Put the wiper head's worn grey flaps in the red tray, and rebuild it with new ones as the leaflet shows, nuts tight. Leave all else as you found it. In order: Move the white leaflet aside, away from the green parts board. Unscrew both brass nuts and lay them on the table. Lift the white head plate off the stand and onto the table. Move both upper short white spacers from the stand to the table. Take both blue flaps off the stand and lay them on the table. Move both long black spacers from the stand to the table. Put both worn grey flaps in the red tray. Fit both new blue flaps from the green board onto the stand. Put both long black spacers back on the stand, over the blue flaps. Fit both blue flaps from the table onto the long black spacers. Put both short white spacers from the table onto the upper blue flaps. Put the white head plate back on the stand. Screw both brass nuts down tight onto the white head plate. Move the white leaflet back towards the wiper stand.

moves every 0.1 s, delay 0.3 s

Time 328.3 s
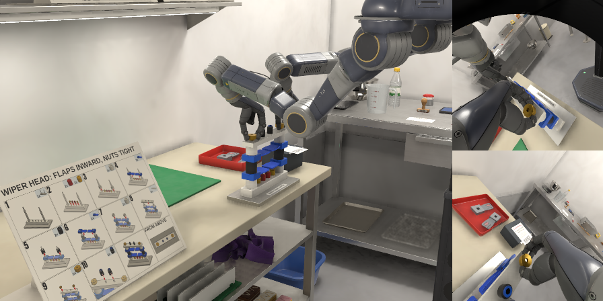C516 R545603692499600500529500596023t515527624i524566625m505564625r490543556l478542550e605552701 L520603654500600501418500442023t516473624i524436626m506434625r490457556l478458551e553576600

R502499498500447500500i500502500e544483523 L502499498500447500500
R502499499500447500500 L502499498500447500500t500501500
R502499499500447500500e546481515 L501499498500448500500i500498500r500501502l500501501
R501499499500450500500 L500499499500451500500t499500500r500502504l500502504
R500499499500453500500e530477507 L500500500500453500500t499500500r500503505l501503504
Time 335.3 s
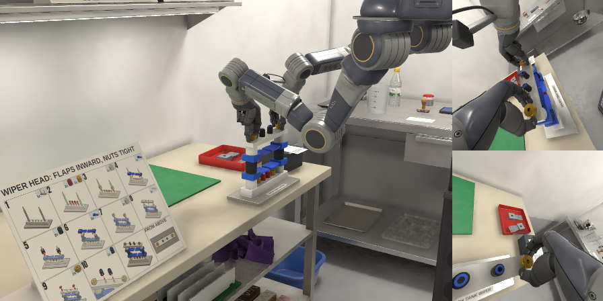C516 R544603692500600500463500593030t514524624i523569625m506567626r490543556l478542551e617546710 L520603654500600500472500404030t516476624i523433626m506431625r490457556l478458551e565585596

R500500499500453500500t501500500i500502500r500498506l500499503 L500500499500453500500r500502507l500502505
R500500500500459500500e519474505 L500500499500460500500
R500499501499467501500l501498504 L500500500500467500500t499501500r500500503l500500502
R499498500499471501500r500500502 L500500499500471500500r500500502l501500502e511497507
R499499500500472500500r500500502 L501499499500472500500r500500502
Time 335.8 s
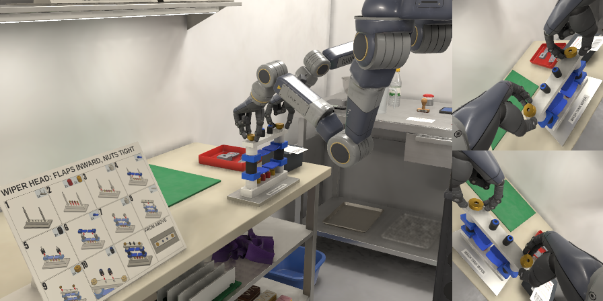C516 R545603691501600501403501525032t514523624i523569625m506570626r490541560l478541554e639535717 L520603654500600500561500421031t516476624i523430626m506430625r490460561l478461555e581593588

R500499500500472500500r500500502l500500502 L501499499500471500500r500500502
R499498499500471501500r500500502l500500502e503530498 L501500499499471500500r500500502l500500502
R500499499500470501500r500500502e500543495 L501500499499471500500
R501500499500466500500e490546491 L501500499500467500500
R500500498501458500500 L500500499500459500500l500500501
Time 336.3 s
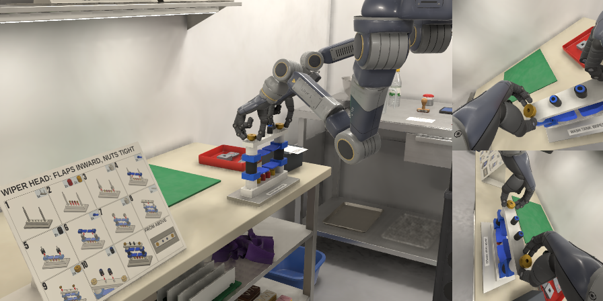C516 R545603692500600500405500469032t515524624i523570625m506570626r490541564l479539558e642529718 L520603654500600500594500466032t515477624i523430626m506430625r490460565l479461558e587592591

R500500498501452500500r500500501 L499500498500452500500
R500499498501448500500 L499499498500449500500
R500499498500455500500e454492491 L500498498500456500500
R500499498500476500500 L501498498500476501500
L501499498
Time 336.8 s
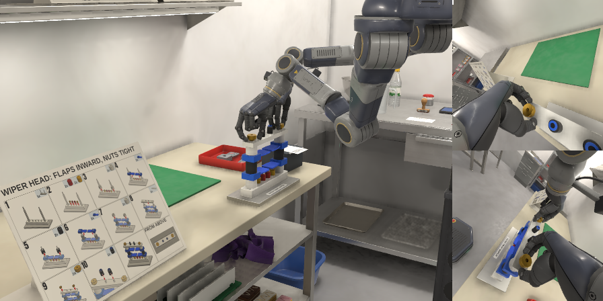C516 R545603692499600500453500412032t515524624i523570625m506570626r490541566l478539559e633547714 L520604654500600500591500541032t515477624i523430626m506430625r490460566l479461560e588583604

R502498498
hold
hold
Rt500502500i501499500m501497499 L499500499500500499500t500498500i500503500m500503500
Rt500504500i501497500m501494499 Lt500496500i500506500m500505500
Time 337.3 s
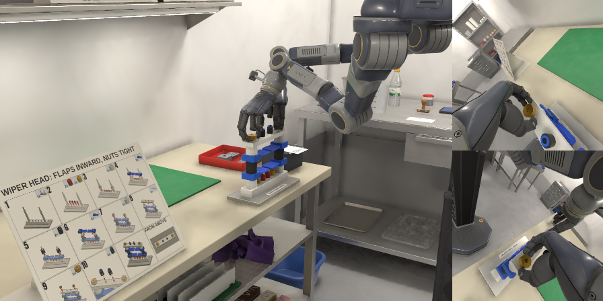C516 R545603691499600500482499402032t515524624i523570625m506570626r490541566l478539559e622545712 L520603654499600500575501567032t515477624i523430626m506430625r490460566l479461560e586576612

Rt500504500m500495500 L500500498
Rt500504500i500497500m500496500 L501500498500501500500t500496501i500506500m501505500
R501499498500501500500t500499500i500496500m500496500 Lt500501501i500506500m501500500
R501500498500502500500m500495500 L501499498500502500500t500499499i500502499m500502499
R501500498500505500500t501504499i499500500m500499499 L501500499501505500500t501493498i499504498m500504498r500500499l500500499
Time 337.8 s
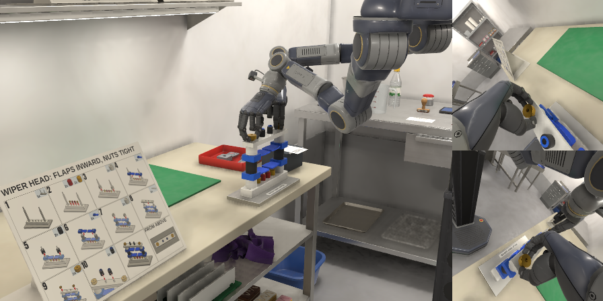C516 R545603692499600500482500402026t515526624i524567625m506565625r490541566l478539559e622545712 L520603654500600500575500567025t515474624i523435626m506433626r490460566l479461560e586576612

R501500499501511500500t501511498i499499500m500498499r500500498l500500499 L501500499501511500500t501487496i499505497m499507497r500500497l501500497
R501500499501528500500t502517496i499497499m500496498r500500497l501500497 L501499499500528500500t501490498i499505499m500505499
R501499499500543500500i499495498m500495498e539503508 L501499499500543500500t500491498r500500497l501499497
R502499498499547500500i499494498m499493497r500500497 L501499498500547501500r500500497l501499497
R501499497499546500500i499493498r500500497l501501498 L501499498500546501500t500490498i499506499m500506498
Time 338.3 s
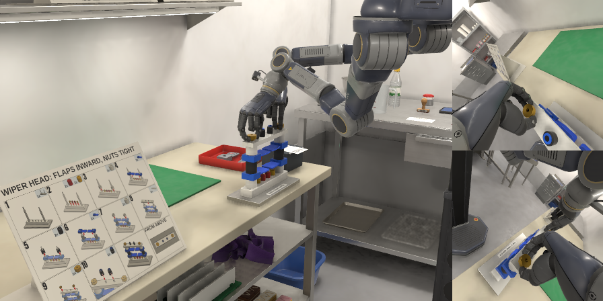C516 R545603692499600501468501405023t514527624i524566625m506564625r490541565l478539559e624545713 L520603654500600500584500555022t516473624i524436625m506435625r490460564l479461558e586578610

R500499497500542500500l501501498e523486505 L500499498500541500500t500489497i499507498r500500497l500500498
R501499497500537500500r500500497l500500498 L500499498500536500500t500487497m500507497r500500497l500500498
R501499497500534501500m500493498l500500498e508490502 L500500498500534500500l500500498
R500499496500533501500 L500499498501533500500t500492498i500504498m500505498r500499497l500499498
R500499496500533500500r500501497l500501498 L500499498501533499500t500491498
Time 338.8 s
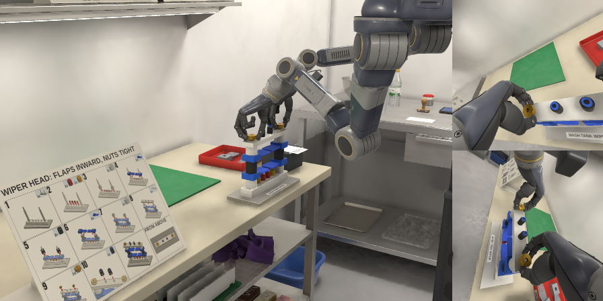C516 R545603692500600500408501460022t514528624i523566625m506564625r490540561l479540555e643543716 L520603654500600499597500475022t516473624i523436626m506435625r490460560l479460554e588590594

R500499496500534500500 L500499498500534500500m500504499l500499499e491501500
R500499496500537500500 L500499498500537500500i499504499r499499499l500499499
R499499497500544500500 L500499498500544500500t499489497i499505499m500505498
R499499497500551500500t505513497r499501499l500501499e462523489 L500500498500550500500t499488497r499499499
R499499497501553500500 L500500498500553500500t499486496i499506498m500506497r500498499
